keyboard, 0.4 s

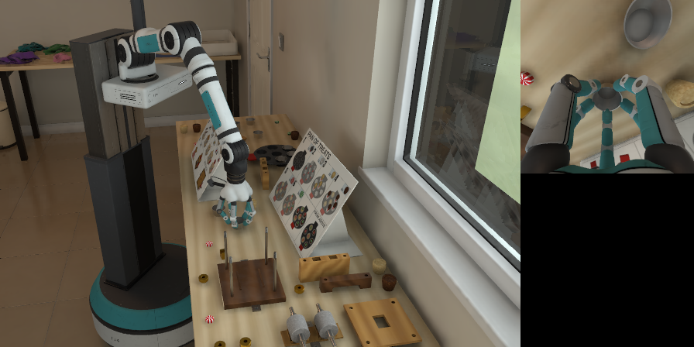R -81 893 1403, 0 100 0, 99 0 16, 44, tips 0 -29 147, 28 -9 147, 18 25 147, -18 24 147, -29 -9 147. Base. Camera 1773, 0 46 89, 100 0 0

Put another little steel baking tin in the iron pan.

> d1 r15 w1 x16 thumb 0 1 -1 index -3 1 -3 middle -2 -3 -2 ring 2 -3 -2 little 3 1 -2
